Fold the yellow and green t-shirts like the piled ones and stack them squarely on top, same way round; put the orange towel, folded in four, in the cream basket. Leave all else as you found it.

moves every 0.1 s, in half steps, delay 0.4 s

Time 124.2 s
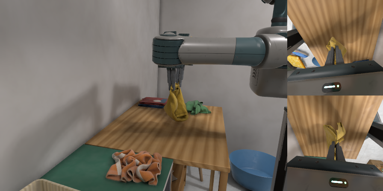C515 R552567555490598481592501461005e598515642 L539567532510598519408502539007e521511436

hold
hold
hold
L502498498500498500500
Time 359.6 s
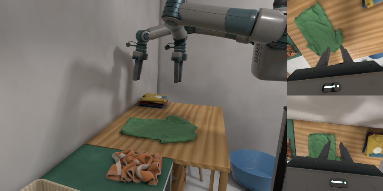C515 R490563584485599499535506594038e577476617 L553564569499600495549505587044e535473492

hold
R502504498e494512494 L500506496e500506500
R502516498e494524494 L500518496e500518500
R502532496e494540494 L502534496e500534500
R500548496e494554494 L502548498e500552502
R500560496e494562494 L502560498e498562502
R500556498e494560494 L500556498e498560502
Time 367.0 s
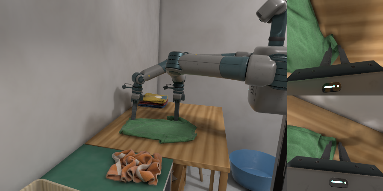C515 R486627581488599497509504599027e571534609 L556628581498600493527507596027e542529508

hold
hold
hold
hold
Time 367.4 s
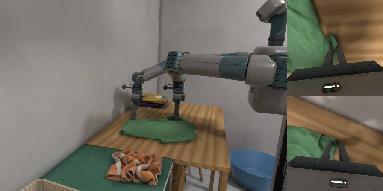C515 R485627581488599497510504599027e570534609 L556628580498600494527507596023e541528507

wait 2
R502504494500500500487 L500504496500500500487
R501504490 L499504492
R501504488500500500493 L499502488
R501504490502500500493
R503504492
R502506494502500500509
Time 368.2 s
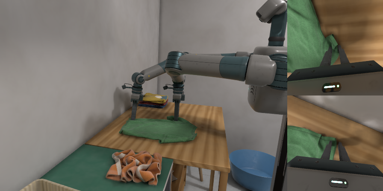C515 R485627581488599497509504599019e570534609 L556628580498600493527507596027e541528507

L502504498502500498497
hold
hold
hold
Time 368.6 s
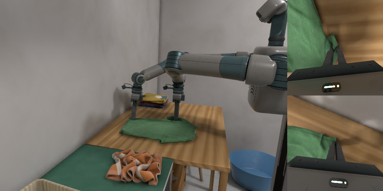C515 R485627580488599497510504599005e570534608 L555627579498600493527507596015e541528506

L502504498500500500500
hold
L502504498500500500503
hold
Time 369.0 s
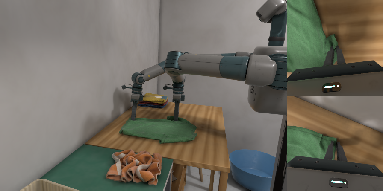C515 R485627580488599498510504599014e570534608 L555627578498600493527507596012e540528506

L502504498500500498497
hold
hold
R502504496500500500493 L502504498502500500494
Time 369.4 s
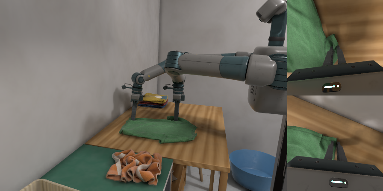C515 R485627580488599498510504599014e570534608 L555628579498600493527507596015e540528506

R502506494500500500493 L500504496502500500494
R503506492500500500495 L500504494
L500504494
hold
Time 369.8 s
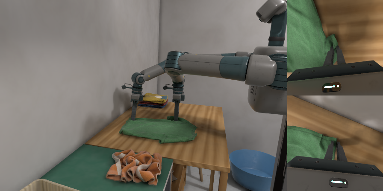C515 R485627580488599498510504599011e570534608 L555627579498600493527507596005e540528506

hold
R504504500500502498500 L502502498500498500500
R506502506498504498500 L504500500500496500500
R509500519498510498500 L508496507500494500500
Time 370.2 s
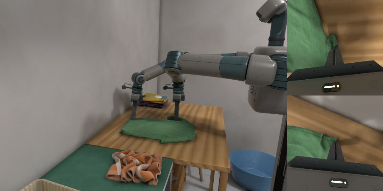C515 R485627579488599497510504599002e570534608 L555627578498600494527507596005e540528505

R510496529498514500500 L509492511500492500500
R511494535500518500500 L513490513500492500500
R511492537500518500500 L513486513500490500500
R511488537500518498500 L513486513500490500500
R509488535498518498500 L513484513500490500500
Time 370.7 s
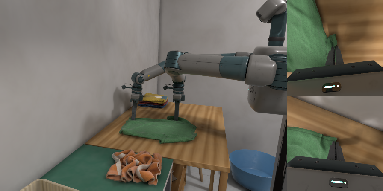C515 R486627580488599497513505599002e570534609 L556627579498600494525507597005e540528506

R510488531498516498500 L511488511500492500500
R508490525500512500500 L507490509500494500500
R505494514500508500500 L506494504
hold
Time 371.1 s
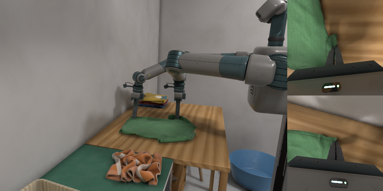C515 R487626587489599498523505597002e572533613 L558625581498600493520507598004e542527508

R502498500
hold
hold
hold
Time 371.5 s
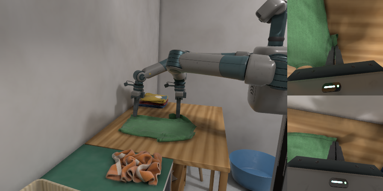C515 R488625591489599498529505596002e574532615 L559624583499600493517507598004e543527509

L502496498
R502494496504500500500 L500488496504500500500
R500490496508502501500 L499476490506498500500
R501486492512502501500 L495464482510498499500
R499484488516502501500 L492456471514496497500
R497486484518502499500 L489456461514496497500
R495486482516502499500 L486462453514496495500
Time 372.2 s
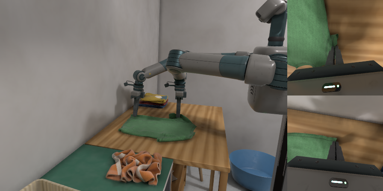C515 R488625591489599498529505595002e574532615 L559623583499600494517506598004e543526509

R495488482516502499500 L484468445512498495500
R495490482514502501500 L484476443512498495500
R496492480514500501500 L484482441510498497500
R496494478512500501500 L483486439510498497500
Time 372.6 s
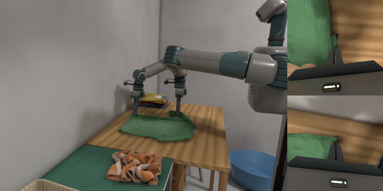C515 R487623589489599507530497595002e572529612 L557617579499600501515499599004e538522502

R496496478512500499500 L483492437510498497500e470494417
R496498480512502499500 L481498436510498495500
R496500478514502499500 L483504439510498495500
R496500480514502501500 L483508439510498495500
